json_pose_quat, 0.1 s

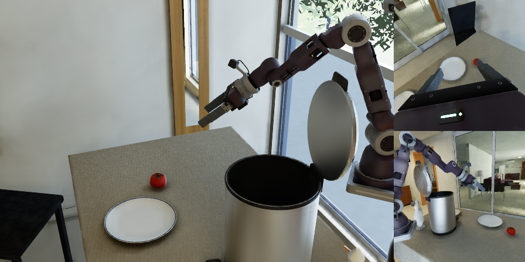R 632 95 1135, 74 18 -64, 24 -97 2, 98. Camera 126 1208 1703, 39 -80 -45, -90 -43 -2
{"arm": {"position": [0.632, 0.095, 1.135], "rotation": [0.044, -0.899, -0.115, -0.419], "gripper": 0.098}}

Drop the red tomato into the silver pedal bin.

{"arm": {"position": [0.661, 0.072, 1.087], "rotation": [0.050, -0.897, -0.102, -0.428]}}
